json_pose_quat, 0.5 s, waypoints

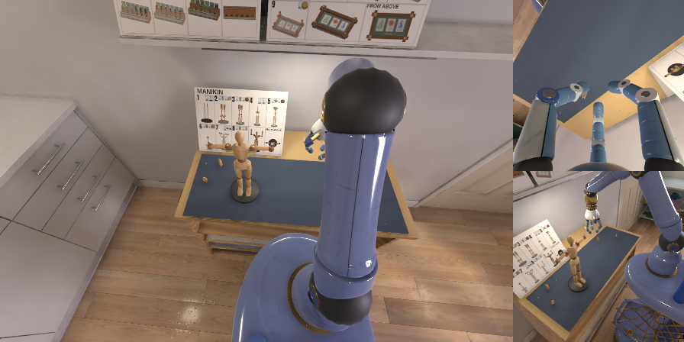R 519 -30 215, -1 -1 -100, 96 29 -1, 34, tips 0 -25 146, 22 12 147, -22 12 147. Base. Camera 12 158 790, 57 5 -82, 9 -100 0
{"arm": {"position": [0.519, -0.030, 0.215], "rotation": [0.001, 0.594, 0.805, -0.008], "gripper": 0.034, "thumb": [0.000, -0.025, 0.146], "index": [0.022, 0.012, 0.147], "middle": [-0.022, 0.012, 0.147]}, "base": [0.000, 0.000, 0.000]}

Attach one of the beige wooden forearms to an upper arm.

{"arm": {"position": [0.572, -0.161, 0.074], "rotation": [0.000, 0.324, 0.946, -0.001], "gripper": 0.033, "thumb": [0.000, -0.024, 0.146], "index": [0.022, 0.013, 0.146]}}
